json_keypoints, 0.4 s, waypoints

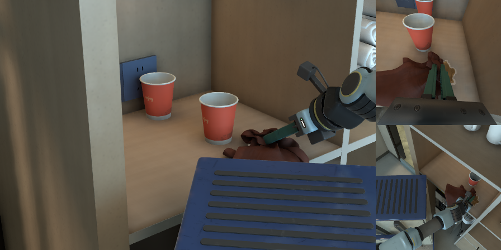R 645 183 22, 55 59 -60, 73 -69 0, 8. Camera -443 196 528, 90 13 -41, 13 -99 -1
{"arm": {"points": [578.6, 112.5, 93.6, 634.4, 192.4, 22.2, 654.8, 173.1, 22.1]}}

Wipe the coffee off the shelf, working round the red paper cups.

{"arm": {"points": [579.3, 111.7, 89.5, 636.1, 190.0, 17.4, 654.9, 172.0, 17.3]}}
